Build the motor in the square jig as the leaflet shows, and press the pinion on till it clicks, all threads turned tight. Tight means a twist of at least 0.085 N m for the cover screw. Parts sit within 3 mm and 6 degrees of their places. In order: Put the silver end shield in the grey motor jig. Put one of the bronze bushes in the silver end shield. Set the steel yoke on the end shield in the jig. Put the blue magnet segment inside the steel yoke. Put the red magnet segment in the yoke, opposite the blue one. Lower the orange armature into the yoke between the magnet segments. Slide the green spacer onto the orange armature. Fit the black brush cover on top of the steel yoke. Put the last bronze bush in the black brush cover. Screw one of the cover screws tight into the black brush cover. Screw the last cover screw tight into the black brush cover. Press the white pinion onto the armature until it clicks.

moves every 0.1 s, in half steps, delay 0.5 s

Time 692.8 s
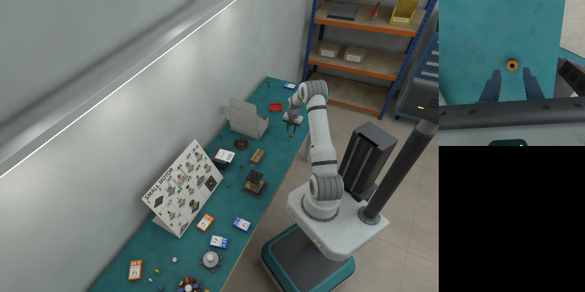C547 R582807551500600500585500447034e584681487

R500498500500500500475
hold
hold
hold
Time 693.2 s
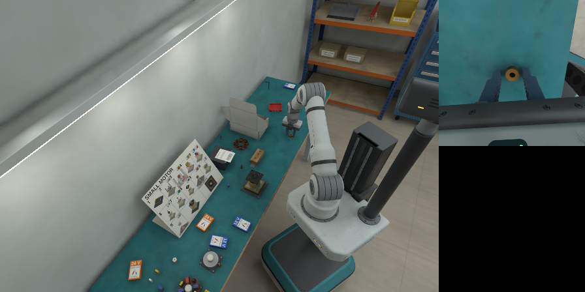C547 R582814551500600500585500447034e584686490

hold
hold
hold
hold
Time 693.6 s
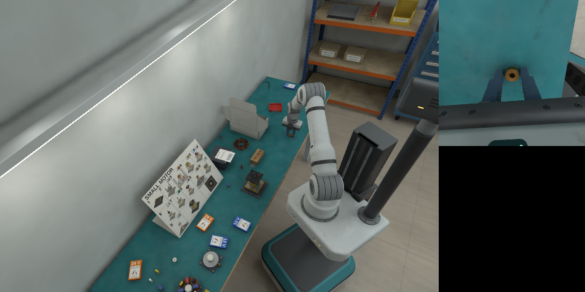C547 R582814551500600500585500447023e584686490

R500480500
R498458498
R495432495
R490416487
R478408469
R465414448
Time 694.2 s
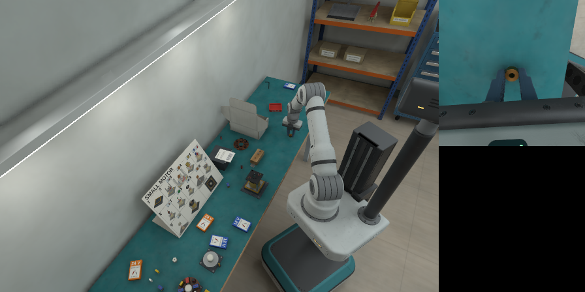C547 R582814551500600500585500447021e584686490

R450430430
R443446421500500500500
R440462415
R438470412
